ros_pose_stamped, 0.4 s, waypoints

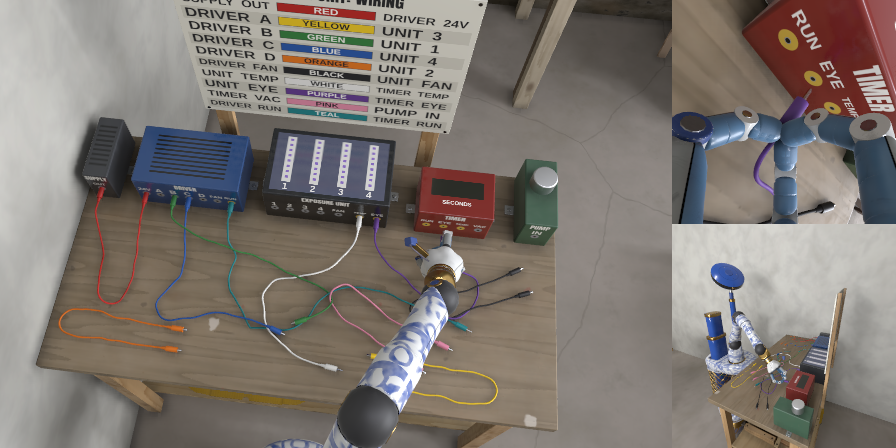R 664 -230 52, 72 -9 -68, 23 -90 36, 1, tips 0 -10 132, 5 3 130, -8 6 133. Base. Camera 46 -51 1478, 41 4 -91, 12 -99 0
pose: {position: {x: 0.6639, y: -0.2305, z: 0.0522}, orientation: {x: 0.900, y: 0.178, z: 0.378, w: 0.125}}
gripper: {position: 0.0010}
thumb: {thumb_x: 0.0000, thumb_y: -0.0100, thumb_z: 0.1324}
index: {index_x: 0.0054, index_y: 0.0026, index_z: 0.1298}
middle: {middle_x: -0.0076, middle_y: 0.0058, middle_z: 0.1328}
base: {forward: 0.0000, left: 0.0000, turn_left: 0.000}

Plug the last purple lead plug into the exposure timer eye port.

pose: {position: {x: 0.6729, y: -0.2273, z: 0.0528}, orientation: {x: 0.904, y: 0.187, z: 0.367, w: 0.117}}
gripper: {position: 0.0000}
thumb: {thumb_x: 0.0000, thumb_y: -0.0030, thumb_z: 0.1275}
index: {index_x: 0.0004, index_y: 0.0006, index_z: 0.1267}
middle: {middle_x: -0.0005, middle_y: -0.0002, middle_z: 0.1267}
base: {forward: 0.0000, left: -0.0002, turn_left: 0.000}
